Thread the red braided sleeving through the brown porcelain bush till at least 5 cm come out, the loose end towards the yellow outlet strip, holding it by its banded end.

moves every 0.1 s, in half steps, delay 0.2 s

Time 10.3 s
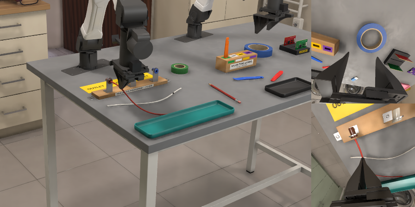C524 R482653609498599510588497548002 L610640738498600500568501574075

R496494505
R493494508496498499500
R487494512
R481494514
R478492517496500500500
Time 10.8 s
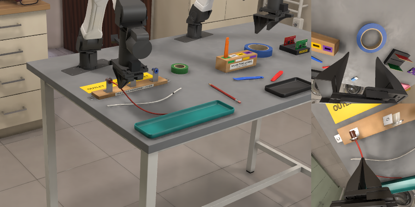C524 R480653611497599510588497548002 L610640738498600500568501574075

R477494521
R474494522
R474494522
R477494519
R481496514
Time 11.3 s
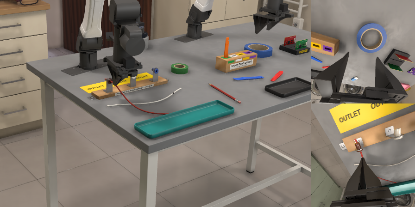C524 R476652616497600510588498548002 L610640738498600500568501574075

R486496507
hold
hold
hold
R494496498496498500540
hold
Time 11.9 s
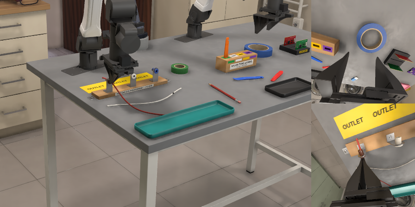C524 R473652619498599510588498548002 L610640738498600500568501574075

hold
hold
hold
hold
R488496502496498500500
R480496513494492500500
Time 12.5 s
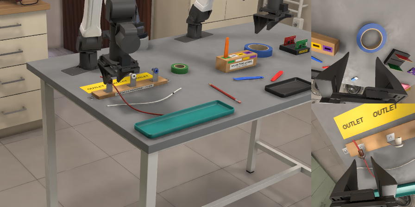C524 R473652619498600510588498548042 L610640738498600500568501574075

R473496526494488500500
R467500534492484499500
R465502533492484499500
R469500529492488499500
R480498518494492500500
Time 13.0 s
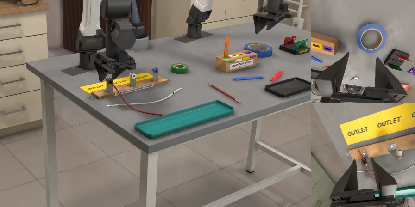C524 R468653626498600506583498556042 L610640738498600500568501574075

R488498508
hold
hold
R493498497497498501460
R493498497497498501460
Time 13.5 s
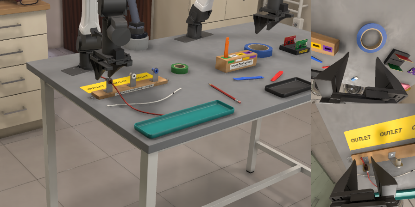C524 R466653629499600505581498559042 L610640738498600500568501574075

R494498498497500503467
hold
R492498499
R484498507496500500500
R476496516
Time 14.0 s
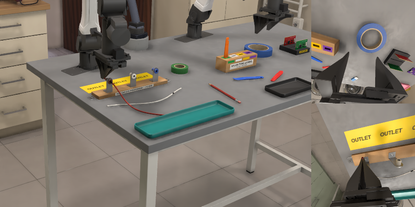C524 R466653629499600505581498559001 L610640738498600500568501574075

R469496529
R466498538
R468500543499500502500
R473498536501500503500
R480498522
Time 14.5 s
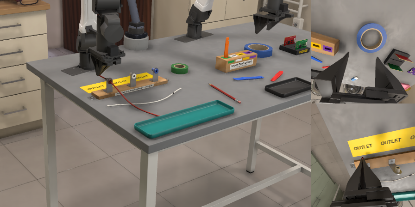C524 R460653636499600505581498559001 L610640738498600500568501574075

hold
hold
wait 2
R491498505499500502535
hold
hold
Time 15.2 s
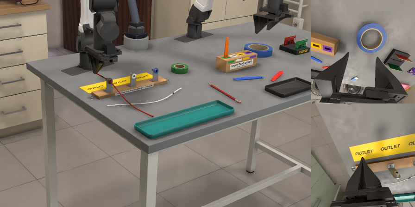C524 R459653638499600505581498558001 L610640738498600500568501574075

hold
R493486501
R494464498497498503500
R496436494
R497416492494500500500
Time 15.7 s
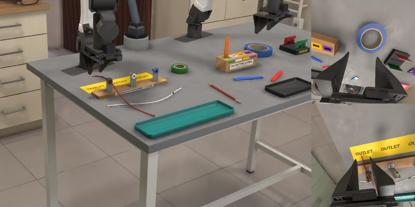C524 R458652639499600505581498558036 L610640738498600500568501574075

R498414495
R498428499
R496450500
R496472500
hold
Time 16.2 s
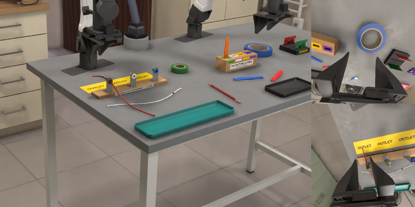C524 R458635638499600504581499558036 L610640738498600500568501574075

hold
hold
hold
hold
hold
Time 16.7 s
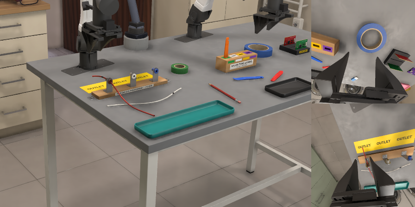C524 R458634639499600504581499558036 L610640738498600500568501574075

hold
hold
hold
hold
hold
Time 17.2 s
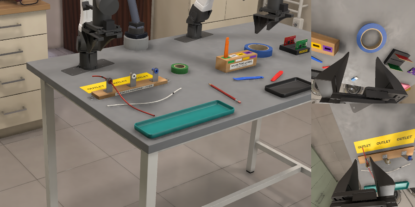C524 R458634639499600504581499558036 L610640738498600500568501574075

done
